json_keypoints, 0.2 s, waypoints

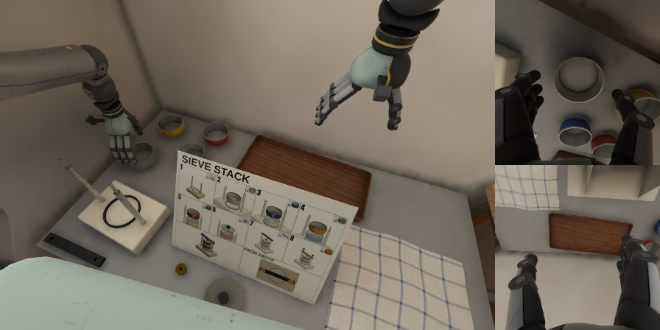R 547 -114 361, 0 0 -100, 0 100 0, 126, tips 0 -75 145, 23 74 147, 0 74 147, -23 74 147. L 564 536 86, 0 0 -100, 98 20 0, 111, tips 0 65 145, 23 -64 147, 0 -64 147, -23 -64 147. Base. Camera 127 20 690, 59 14 -80, 24 -97 0
{"right": {"points": [547.4, -113.7, 481.0, 547.1, -187.0, 361.2, 547.2, -40.9, 360.9], "thumb": [0.0, -75.3, 145.1], "index": [23.0, 73.6, 146.7], "middle": [0.0, 73.6, 146.7], "ring": [-23.0, 73.6, 146.7]}, "left": {"points": [563.7, 535.9, 206.0, 628.6, 548.6, 86.2, 499.6, 522.9, 85.8], "thumb": [0.0, 65.3, 144.8], "index": [23.0, -63.9, 146.7], "middle": [0.0, -63.9, 146.7], "ring": [-23.0, -63.9, 146.7]}, "base": [0.0, 0.0, 0.000]}

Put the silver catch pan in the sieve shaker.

{"right": {"points": [549.2, -113.3, 481.0, 549.1, -186.6, 361.1, 549.1, -40.5, 360.9]}, "left": {"points": [568.2, 534.8, 152.0, 624.2, 545.9, 32.1, 512.7, 523.6, 31.9], "thumb": [0.0, 55.2, 144.6], "index": [23.0, -53.9, 146.1], "middle": [0.0, -53.9, 146.1], "ring": [-23.0, -53.9, 146.1]}, "base": [-0.3, 0.1, 0.000]}
